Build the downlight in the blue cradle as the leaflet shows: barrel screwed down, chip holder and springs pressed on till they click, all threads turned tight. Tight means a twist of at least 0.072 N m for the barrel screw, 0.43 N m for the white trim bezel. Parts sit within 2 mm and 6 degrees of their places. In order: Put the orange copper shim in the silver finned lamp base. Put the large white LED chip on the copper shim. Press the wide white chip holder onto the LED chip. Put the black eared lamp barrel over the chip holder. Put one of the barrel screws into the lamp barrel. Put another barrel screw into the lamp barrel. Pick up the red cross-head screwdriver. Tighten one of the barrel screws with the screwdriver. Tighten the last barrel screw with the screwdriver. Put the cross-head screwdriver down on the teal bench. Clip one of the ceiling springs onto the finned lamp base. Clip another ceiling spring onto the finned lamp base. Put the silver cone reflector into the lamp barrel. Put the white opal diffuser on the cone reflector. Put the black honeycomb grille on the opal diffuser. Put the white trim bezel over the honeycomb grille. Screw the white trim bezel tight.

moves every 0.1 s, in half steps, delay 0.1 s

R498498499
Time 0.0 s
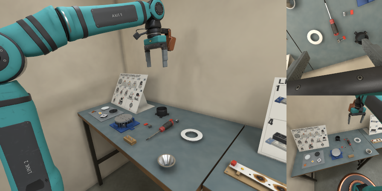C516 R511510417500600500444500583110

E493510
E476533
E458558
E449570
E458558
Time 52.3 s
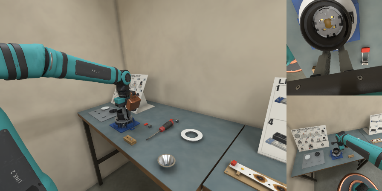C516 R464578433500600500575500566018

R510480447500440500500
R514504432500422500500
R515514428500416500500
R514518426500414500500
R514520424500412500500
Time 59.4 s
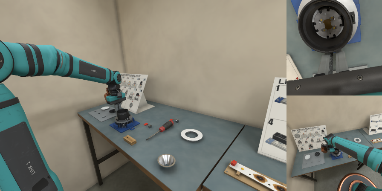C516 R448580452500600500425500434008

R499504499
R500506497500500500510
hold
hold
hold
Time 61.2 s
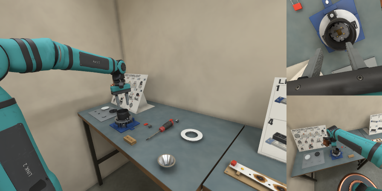C516 R459566447502600497411500454048

R578492466493548497500
R578494466493548497500
R578496466492546498500
R576500465492546498500
R575504466492546499500
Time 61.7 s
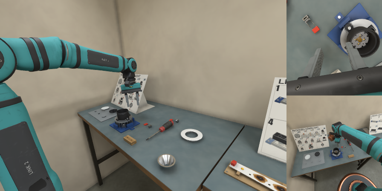C516 R475565441501600491401500486048

R576508466492548499500
R578510467492548500500
R577514466492548500500
R575516467492546501500
R574522468492546501500
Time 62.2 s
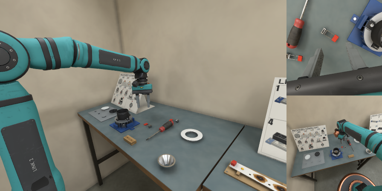C516 R491567434497599486402499519048

R575524468492546500500
R574528468492548500500
R575532468492548503500
R573532467495548502500
R575532466495548503500
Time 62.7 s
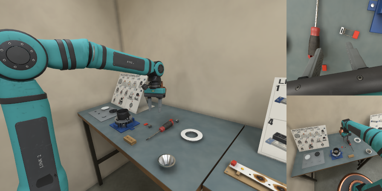C516 R506573428490598483414500550048

R574532468495546503500
R570532471494544505500
R553536479495534504500
R533536485496522501500
R517526491
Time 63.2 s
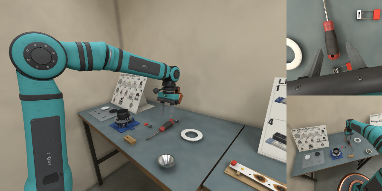C516 R520580423482597484432499574048

hold
hold
hold
hold
R498510499500502500500
R498520499
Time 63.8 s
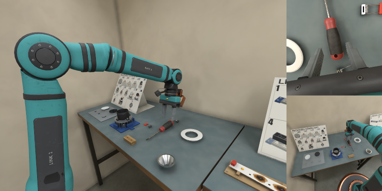C516 R521583422482597484434500575048

R498530499
R498532499
R498532499
R498532499
R498532499
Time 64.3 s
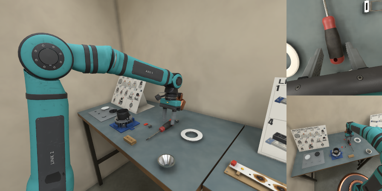C516 R521589422482597484435500576048

R498530499
R498520499
hold
hold
R498498499501500498497
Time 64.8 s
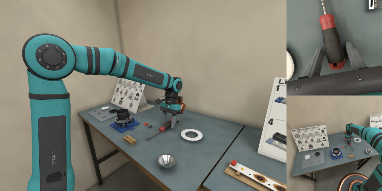C516 R521594422482597484435500576048

hold
R498498499502500501497
hold
R500498500500500500497
hold
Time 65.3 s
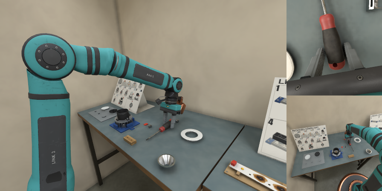C516 R521594422481597484435500576039

R498496499500500500497
R498498499
R498498499500500500497
hold
R498498499500500500497
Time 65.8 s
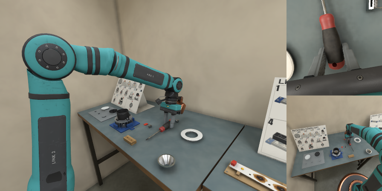C516 R521594422481597484435500576034

hold
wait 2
R499482502503498497500
R498464509507496492500
R498438524517486480500
R497420540529476470500
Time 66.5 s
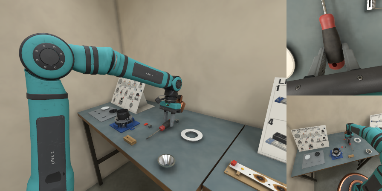C516 R521590424485598487433500574033

R496406550540468461500
R491402552547462460500
R486404546551458461500
R480410541553454463500
R475416531553452468500
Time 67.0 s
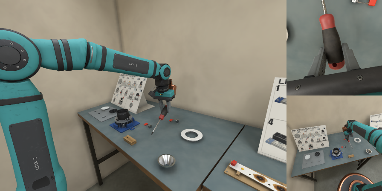C516 R520573433509599513418500557033

R472420523555450471500
R475428512555450476500
R478434501557448480500
R482442492556446485500
R487450483557446489500
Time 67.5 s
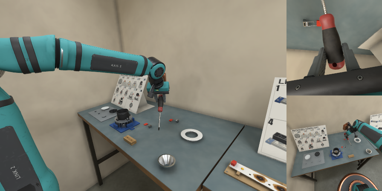C516 R514558436512582556402500521033

R493458477556446494500
R502464471556444498500
R514472467556444503500
R525478464556442507500
R530484461553444513500
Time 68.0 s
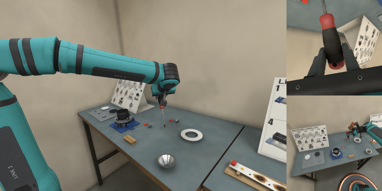C516 R515552431485554583402500483033

R534490459548446515500
R528498464538456514500
R517506474526470511500
R506514485515482506500
R499518493
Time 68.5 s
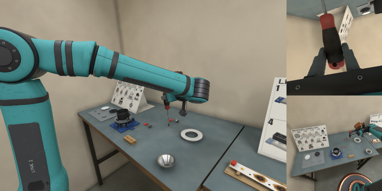C516 R520551425460532586410500457033

hold
R498508499
hold
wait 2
R497504501496500500500
R497506501486496493500
